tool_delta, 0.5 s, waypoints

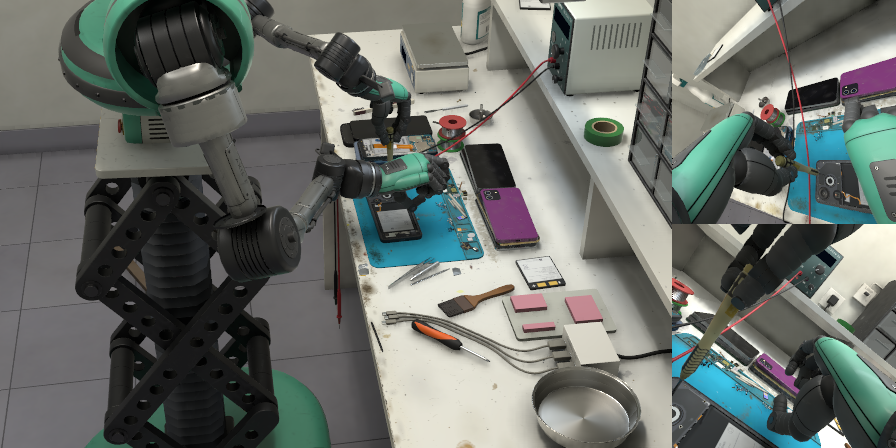R 162 1072 1591, 59 79 19, 74 -62 25, 16, tips 17 25 106, 17 68 107, 6 44 74, -10 41 66, -21 39 60. L 85 997 1671, 1 100 7, -77 5 -63, 6, tips 16 -36 125, 24 -56 125, 6 -58 126, -10 -42 61, -21 -40 55. Base. Camera 1888, -1 58 81, 100 1 0

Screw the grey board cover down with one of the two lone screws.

R500500500t500499501i500500500m500500500r500500500l500500500 L501500499501496500494t501495499i499503499m500502499r500500500l500500500 B500500500
